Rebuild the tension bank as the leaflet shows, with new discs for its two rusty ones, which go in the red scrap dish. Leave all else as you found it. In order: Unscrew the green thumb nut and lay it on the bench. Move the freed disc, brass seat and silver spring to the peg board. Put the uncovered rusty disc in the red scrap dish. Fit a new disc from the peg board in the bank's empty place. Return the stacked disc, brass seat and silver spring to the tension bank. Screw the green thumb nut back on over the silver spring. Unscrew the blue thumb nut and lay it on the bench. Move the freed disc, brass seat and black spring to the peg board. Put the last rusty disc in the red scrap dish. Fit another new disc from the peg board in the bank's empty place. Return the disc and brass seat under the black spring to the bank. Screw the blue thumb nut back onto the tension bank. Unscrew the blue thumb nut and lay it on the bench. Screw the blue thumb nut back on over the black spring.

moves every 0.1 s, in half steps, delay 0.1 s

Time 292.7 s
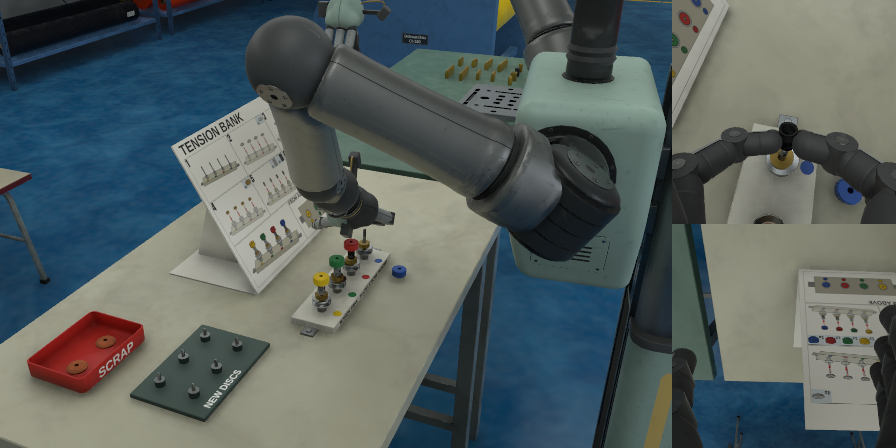C527 R504599623500600499469499405126t500425645i523574647m500574647r477574647e578527604 L512651547522561576596498473006t500515629i523409639m500491630r477409638e487551441

L502508496e489522489
L502508496e489522489
L500506496e490520492
Le494512493
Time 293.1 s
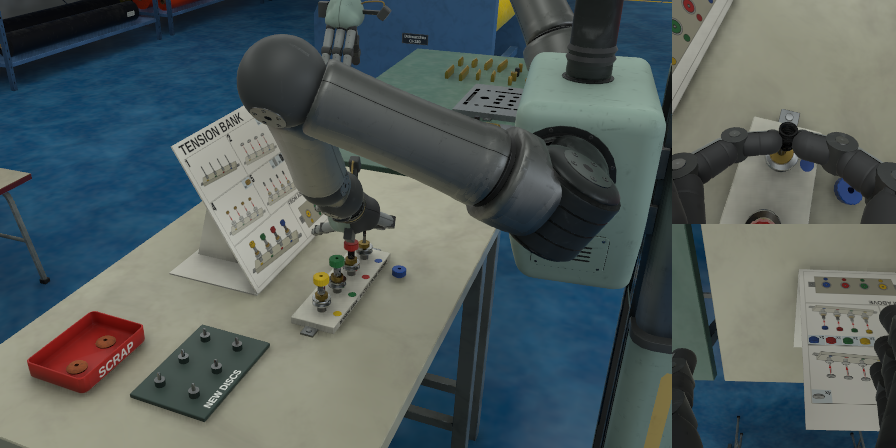C527 R504599623500600499469499405126t500425645i523574647m500574647r477574647e578527605 L512653546520562576597498476006t500515629i523409639m500491630r477409638e485555439

L502502496
hold
hold
hold
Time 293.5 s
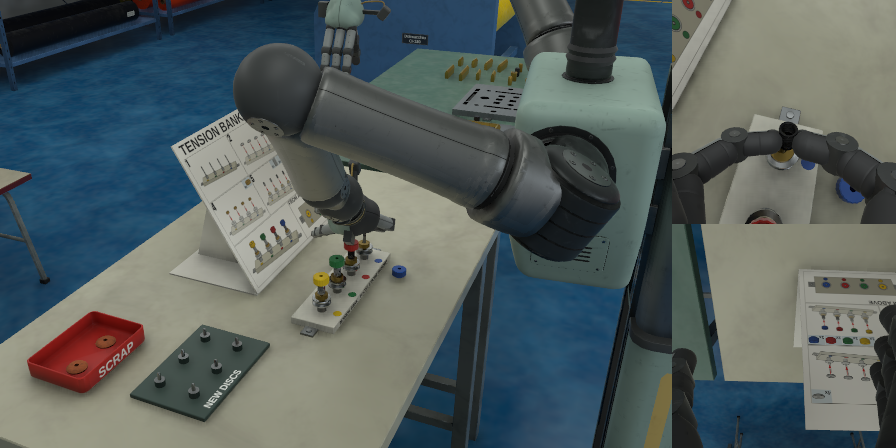C527 R504599623500600499469499405126t500425645i523574647m500574647r477574647e578527604 L511654546520562576597498476006t500515629i523409639m500491630r477409638e485556439

L502502496
L502506496
L502508496e499504508
L502508496e500500511
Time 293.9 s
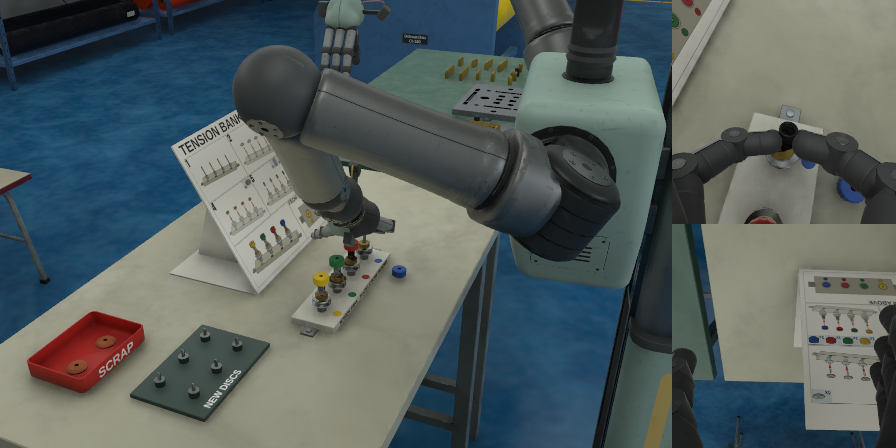C527 R504599623500600499469499405126t500425645i523574647m500574647r477574647e578527604 L511655546520562576597498476006t500515629i523409639m500491630r477409638e485557439

L502508496e501500513
L502510496e500500515
L501510498e501502518
L503508499e502500516
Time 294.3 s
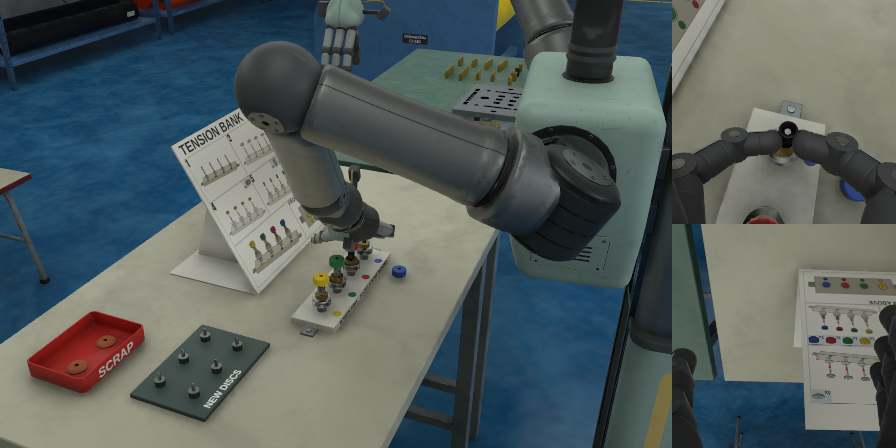C527 R504598623499600500469499405126t500425645i523574647m500574647r477574647e578527605 L511658546520562576597498476006t500515629i523409639m500491630r477409638e485556442

L503508499e502500516
L503508499m500502499e500500515
Lt500499500m500501500e501502509
L501502498t500501500m500499500
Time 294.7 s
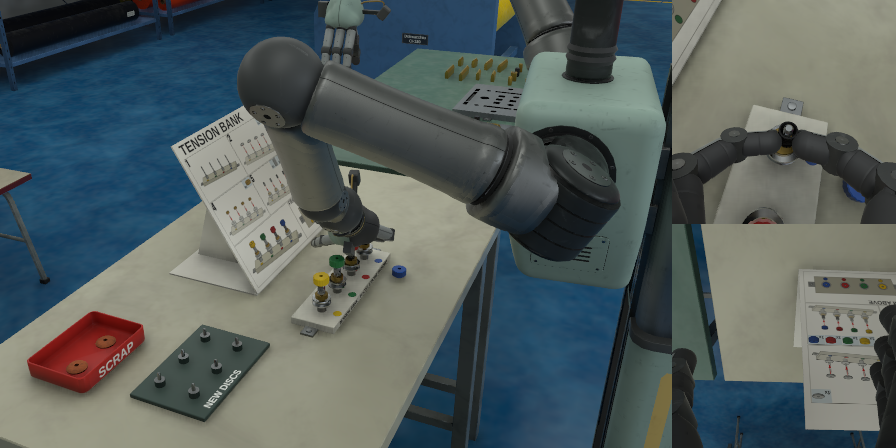C527 R504598623500600500469499405126t500425645i523574647m500574647r477574647e578527604 L511659546520562576597498476006t500515629i523409639m500491630r477409638e485556444

hold
Lt500502500m500499500
Lt500502500m500498500
Lt500504500i500495496m500494500r500495496
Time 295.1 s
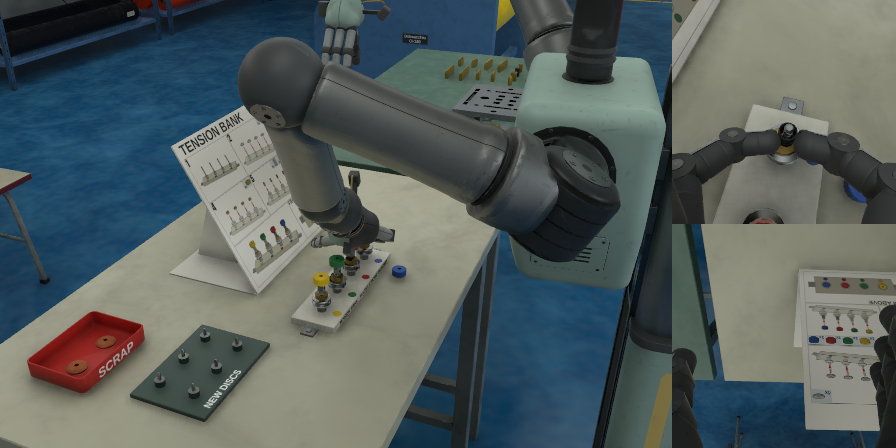C527 R504598623499600499469499405126t500425645i523574647m500574647r477574647e578527604 L511660546520562576597498476008t500516629i523409639m500490630r477409638e485556445

Lt500507500i500491494m500491500r500492494
Li500491493m500492500r500491493
Lt500503499i500493494r500493495
Lr500495496
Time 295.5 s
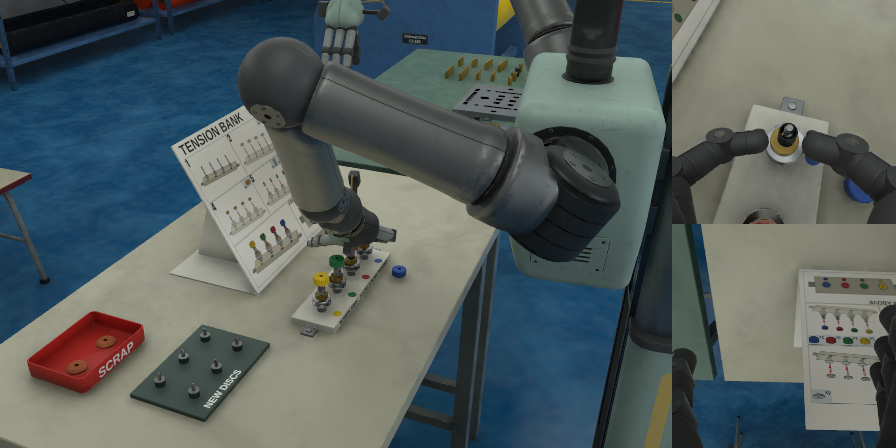C527 R504599623499600499469499405126t500425645i523574647m500574647r477574647e578527604 L511660546520562576597498476023t500522629i523400632m500481630r477400631e485556445

Li500497498
Lm500499500
Lt500500501r500498498
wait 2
L503484497e498498484
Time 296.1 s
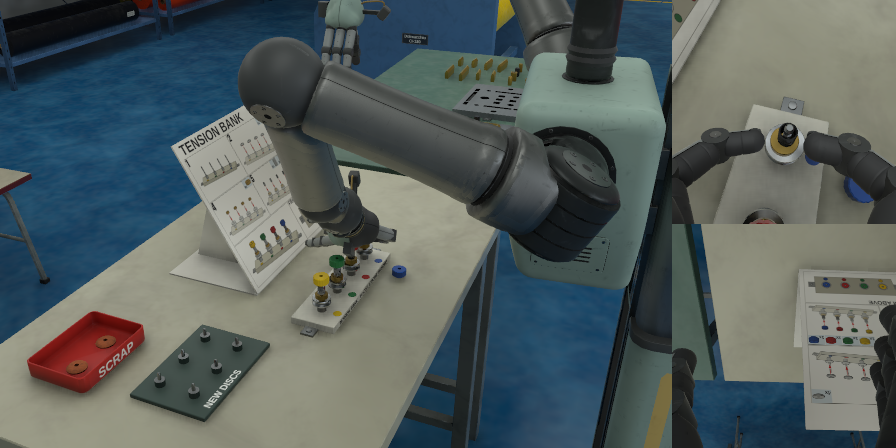C527 R504599623500600499469499405126t500425645i523574647m500574647r477574647e577527604 L511660546520562576597498476025t500522629i523398629m500479631r477400631e485556445

L503470497e497500471
L501462498e498498462
L502456496e503494462
L505446493494494500500e510482461
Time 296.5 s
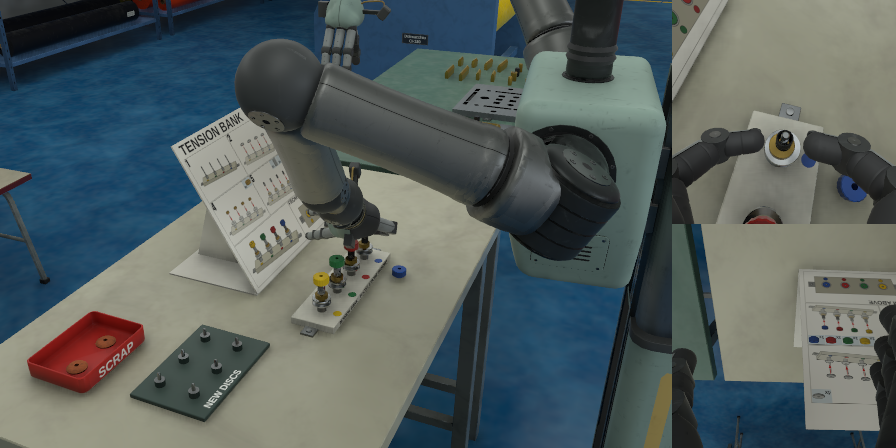C527 R504599623500600499469499405126t500425645i523574647m500574647r477574647e578527604 L511653546520562576597498476025t500522629i523398629m500479631r477400631e485555437

L511442489484484498500r500497497e521458476
L513454490468468493500e543420522
L514474493452454491500
L512484496444446490500
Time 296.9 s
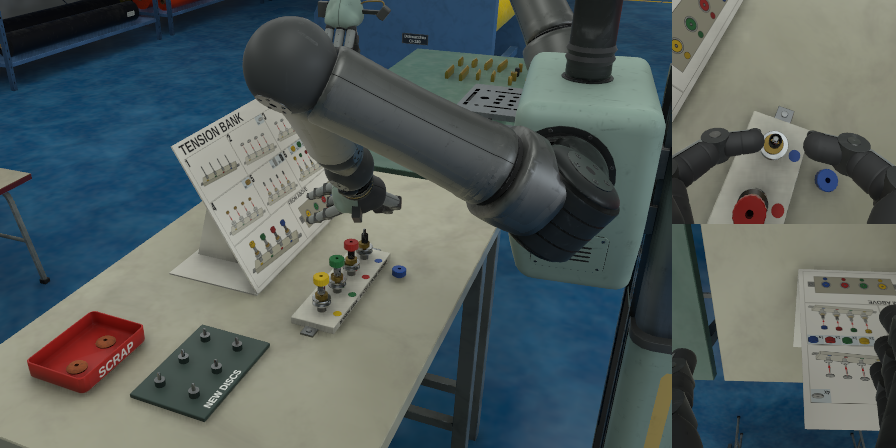C527 R504598623500600500469500405126t500425645i523574647m500574647r477574647e578527604 L513643544510574567599491494025t500522629i523398629m500479631r477400631e494540441

L512486496441442491500
L511488494441444491500
L510490491442444489500
L511490489442444489500
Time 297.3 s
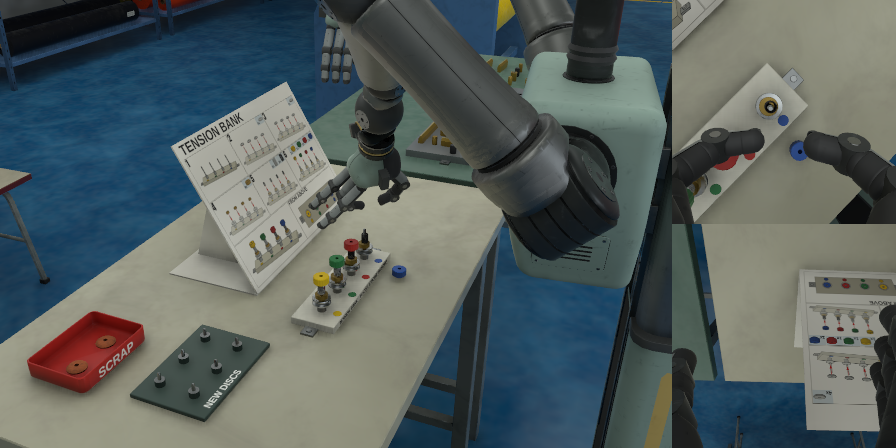C527 R504599623499600499469499405126t500425645i523574647m500574647r477574647e577527604 L515641542496595530591491539025t500522629i523398629m500479631r477400631e510527461

L513490490446448490500e553502596
L510492496466468494500
L505496498487488499500
L502500494498498499500
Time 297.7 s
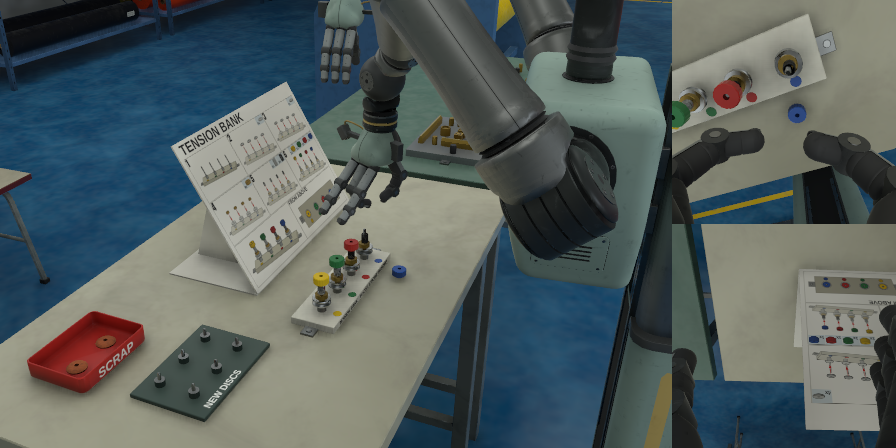C527 R504599624500600499469499405126t500425645i523574647m500574647r477574647e577527604 L517640541497600498574503567025t500522629i523398629m500479631r477400631e517527474

hold
hold
Lt500506506m500494506
Lt500520515m500478515
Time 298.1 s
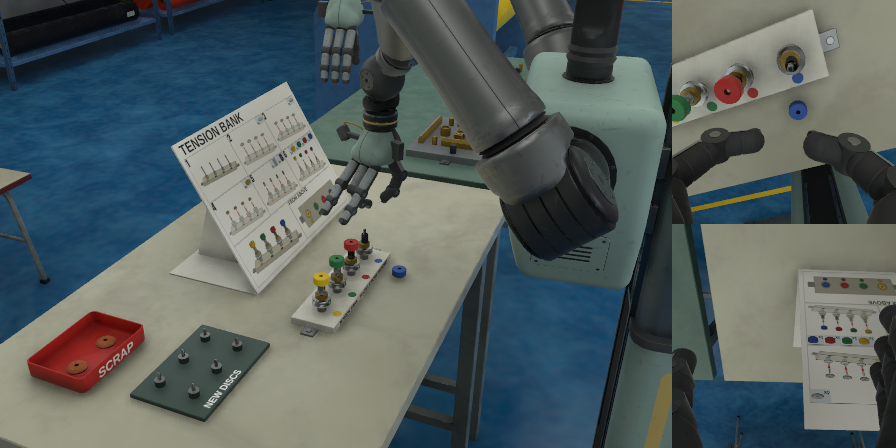C527 R504598623500600500469499405126t500425645i523574647m500574647r477574647e577527604 L517640540498600498574503567025t500522629i523398629m500479631r477400631e517528474

Lt500540517m500459516
Lt500542510m500456508
Lm500470501
L501498498t500519498m500485498
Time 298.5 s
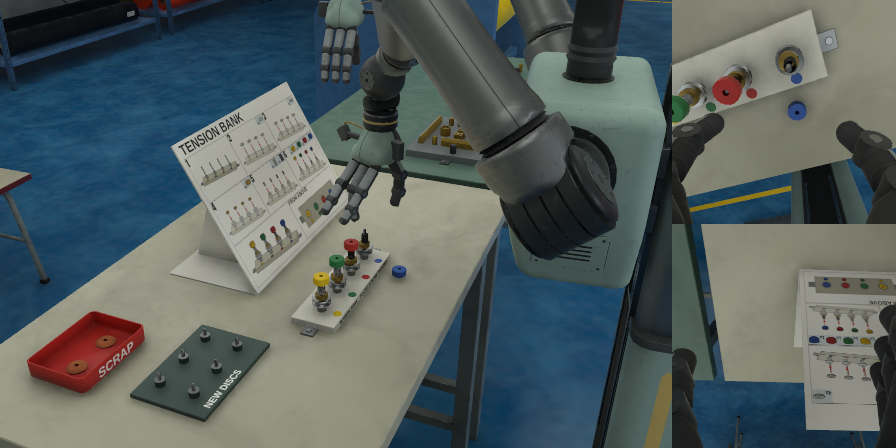C527 R504599623499600499469499405126t500425645i523574647m500574647r477574647e577527604 L517640540498600498574503567108t500561647i523398629m500435648r477400631e517528474

L501498498t500511498m500495499
hold
L502500496500494500500t500499499m500502500r500498498
L504502495500458500500t500494500m500506500
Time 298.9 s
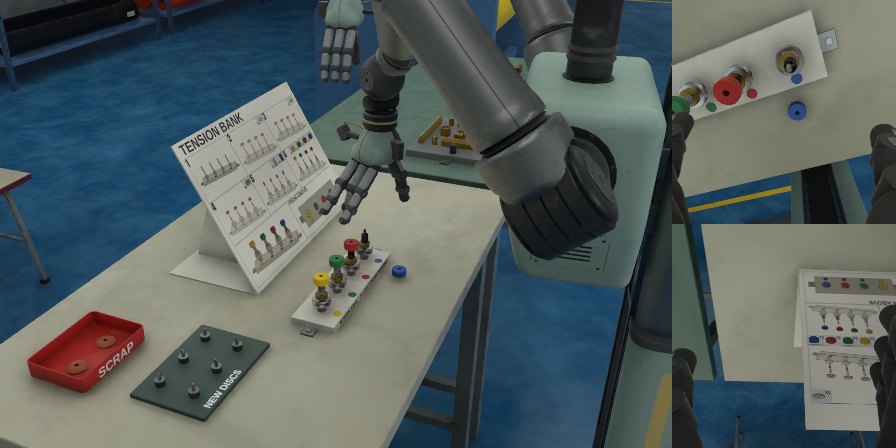C527 R504599623499600499469499405126t500425645i523574647m500574647r477574647e577527604 L517640540498600498574503567126t500575645i523398629m500427647r477400631e517528474

L509506493500418500500t500492499m500509500
L512508492500400500500t500491500m500510500r500497497
L512508492500398500500t500491500m500510500e472526499
L512506492502396501500t500492500m500510500
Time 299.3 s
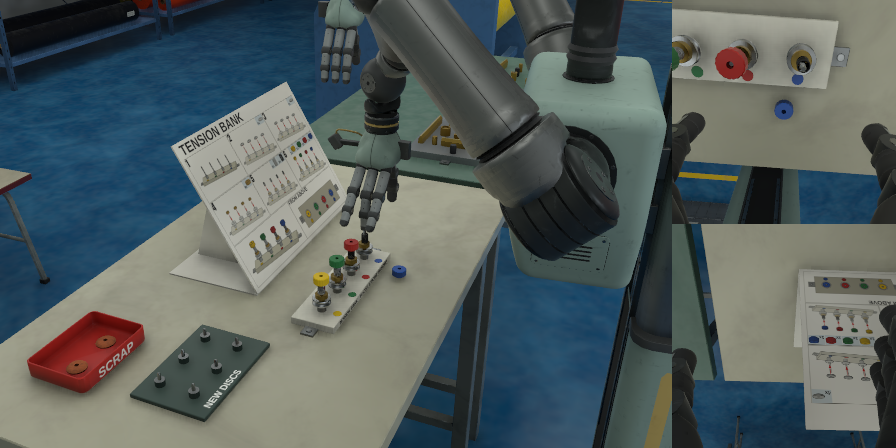C527 R504599623499600499469499405126t500425645i523574647m500574647r477574647e577527604 L519641539500600497523503597109t500565645i523398629m500438647r477401632e511533474

L512506492499398502500t500493500m500510500
L512508492500398500500t500494499m500511500
L512508492500400500500t500494499m500511500
L513508490500398500500t500493500m500511500e474528496
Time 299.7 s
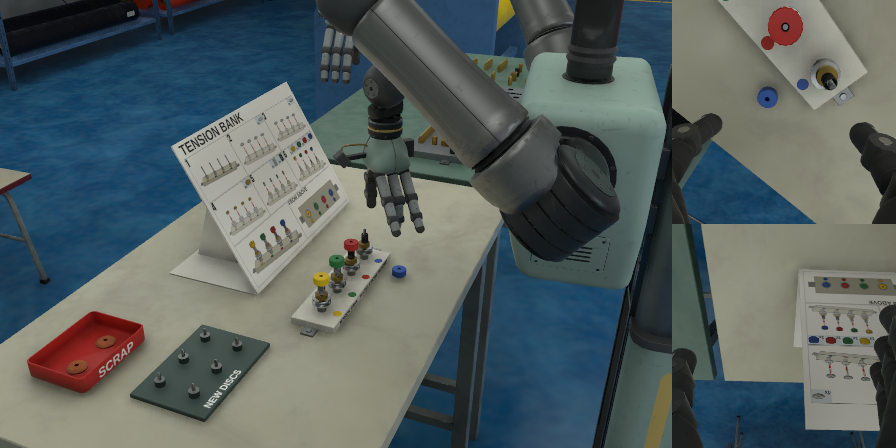C527 R504598623499600499469499405126t500425645i523574647m500574647r477574647e577527604 L521643538501600497456503590091t500558646i523398629m500449647r477401632e505538473

L512508492500398500500t500492500m500511500e477526497
L512506492500398500500t500491500m500512500e476528496
L512506492500398500500t500491500m500512500e476530496
L512508492500398500500t500491500m500512500e477530497
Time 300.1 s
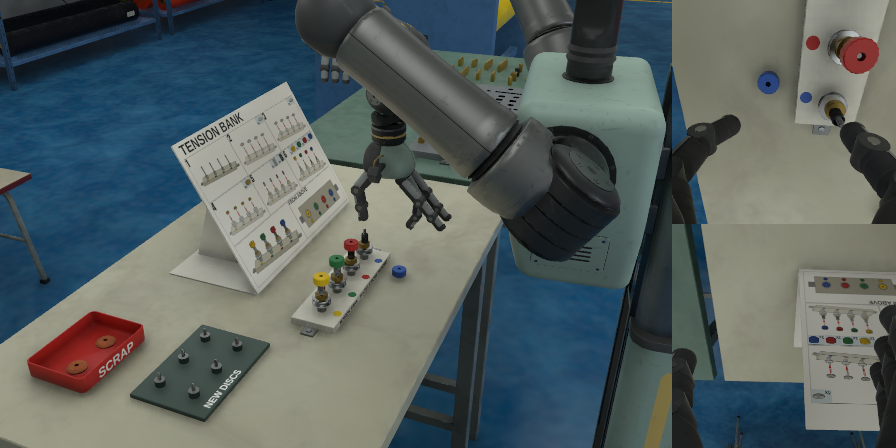C527 R504598623499600499469499405126t500425645i523574647m500574647r477574647e577527604 L523645537503600499403504523067t500549645i523398629m500464647r477401632e498546471

L512508492500400500500t500491500m500505500e480530496
L512508492500396500500t500491500m500505500e482530497
L509508493500398500500t500490500m500504500e483528499
L509508493500396500500t500489500e484528502
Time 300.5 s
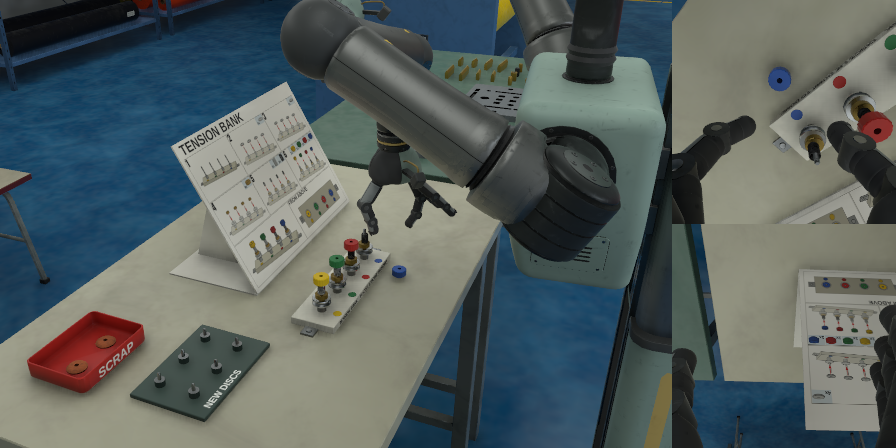C527 R504599623500600499469499405126t500425645i523574647m500574647r477574647e577527604 L525647536503600501415504448048t500539645i523398629m500473647r477401632e494552471

L509512493500406500500t500489500e494514504
L509532493500436500500t500497499i500501501m500506499r500497497e502506510
L509552493500472500500t500498500i500500499m500501500r500496497e498518514
L507556494502490501500t500497500m500499500e495530517
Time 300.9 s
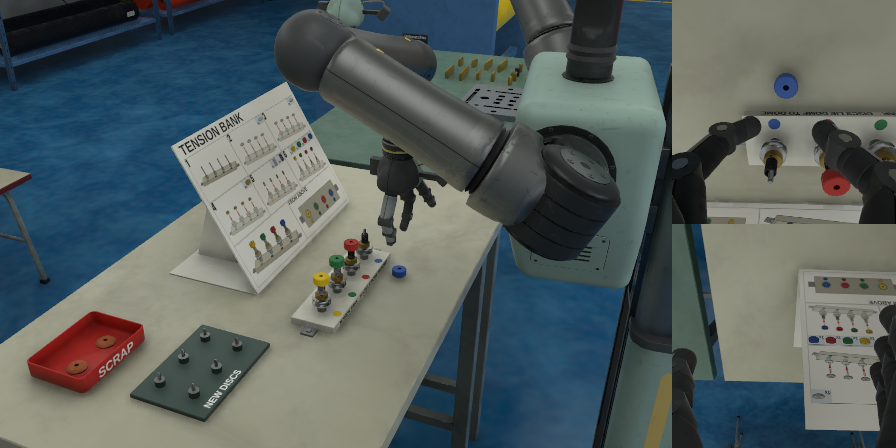C527 R504599623500600499469499405126t500425645i523574647m500574647r477574647e577527604 L527653535502600503457503410034t500530645i523398630m500478646r477401633e493555473

L503548497i500499499
L501528498t500497500i500498498
hold
Li500496496
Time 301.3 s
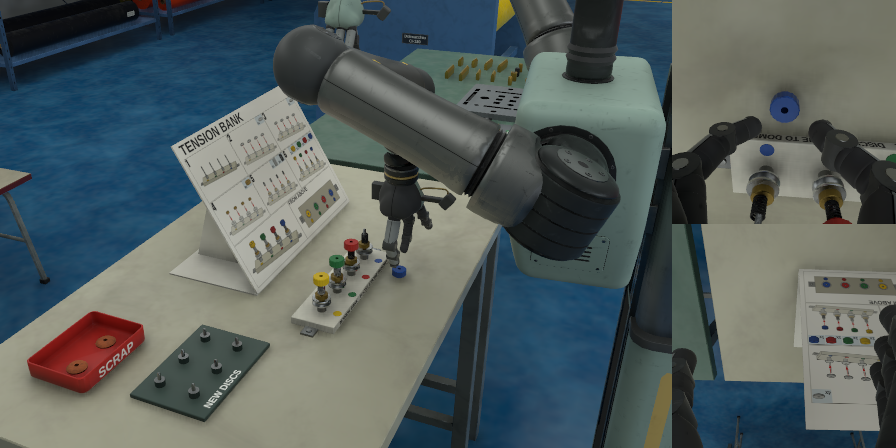C527 R504599623500600499469499405126t500425645i523574647m500574647r477574647e577527604 L527662535502600503459503409033t500527645i523400632m500476647r477398629e492559474

L503498497500500500500i500496496
L503502497
L501516498
L503530499
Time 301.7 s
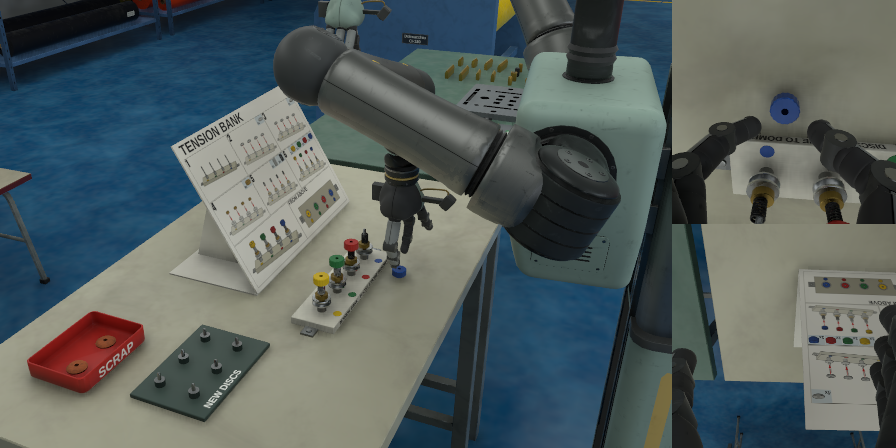C527 R504598623499600499469499405126t500425645i523574647m500574647r477574647e577527604 L528662535502600503459503409033t500526645i523400632m500476647r477397629e492560475

L503534497500498500500
L503532497500496500500t500498500i500497497m500502500
L503518497500500500500t500494500m500505500
Lm500505500
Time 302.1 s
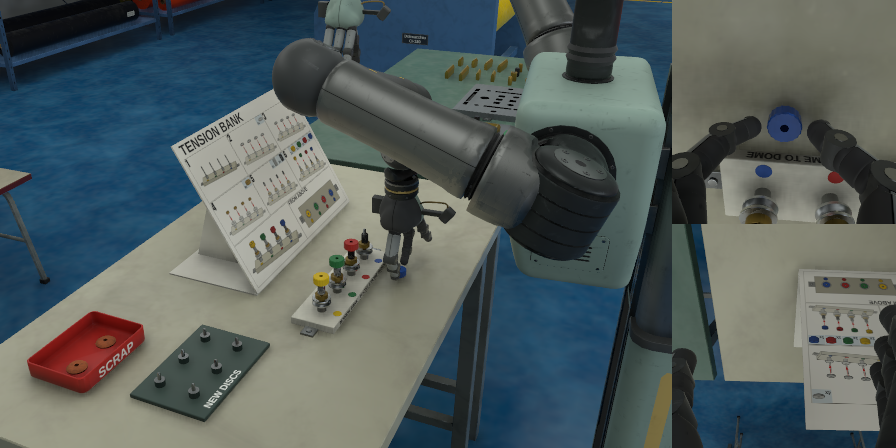C527 R504599623500600499469499405126t500425645i523574647m500574647r477574647e577527604 L528670535502600503460503408031t500526645i523401632m500477647r477397629e492565477

L501498498502502501500t500494500m500505500
Lt500494500m500505500
Lt500499499m500502499
Lt500496498i500498498m500507497r500503502
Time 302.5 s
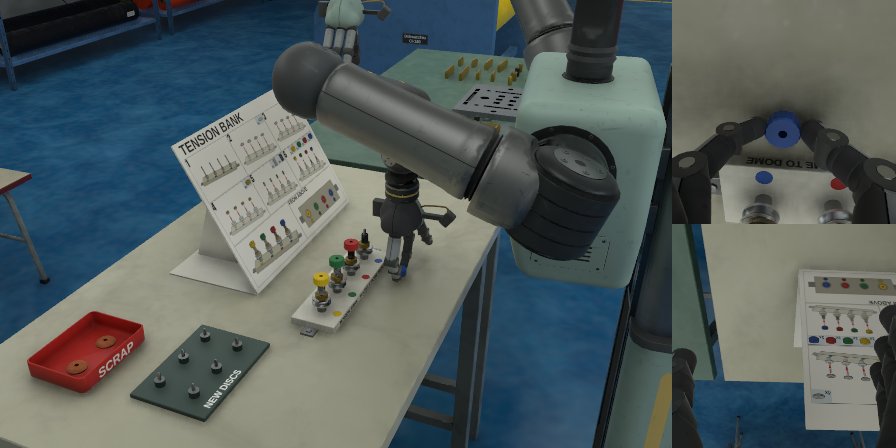C527 R504598623499600499469499405126t500425645i523574647m500574647r477574647e577527604 L528670535502600503459504409022t500521645i523401632m500480647r477397629e492565477

L501496498i500501501m500508497r500506505
L502474496t500495499i500502502r500506505
L499450497i500503502r500506505
L495436502r500506505
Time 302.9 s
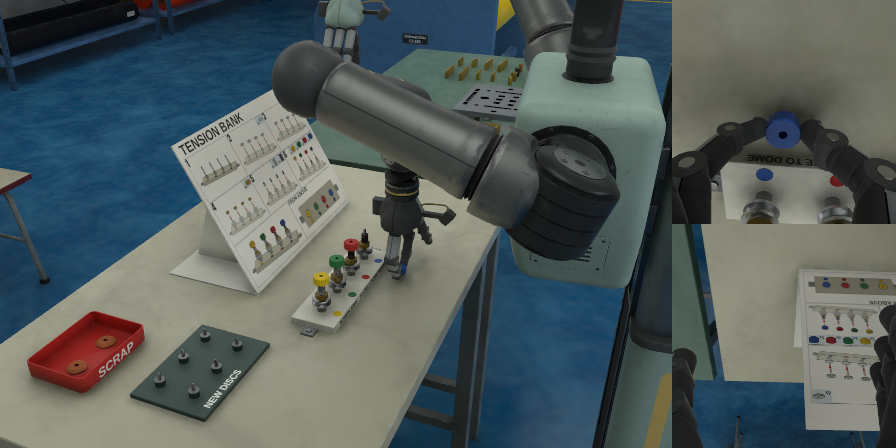C527 R504599623500600499469499405126t500425645i523574647m500574647r477574647e577527604 L528666535502600503459504409021t500520645i523403634m500481646r477403634e492562475

L489434506500496500500i500502501r500506504e511458485
L479444513498472499500i500504503r500504502
L472456521500446500500i500506504r500501501
L461464525500426500500r500503502
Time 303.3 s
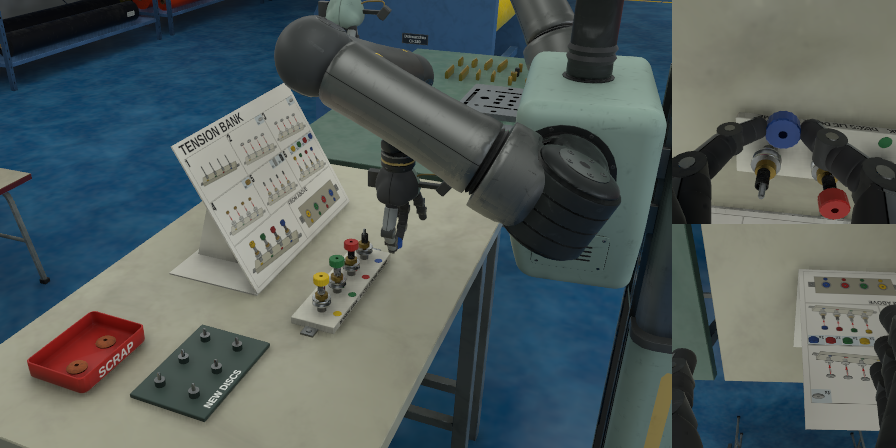C527 R504598623499600500469499405126t500425645i523574647m500574647r477574647e577527604 L524653537501600503472503404021t500520645i523407637m500481646r477410638e493555473

L456468527500414500500e510486506
L459474526500412500500i500502501r500501500e518478510
L466482525500422500500i500502501r500501500e512492514
L476500516500452500500
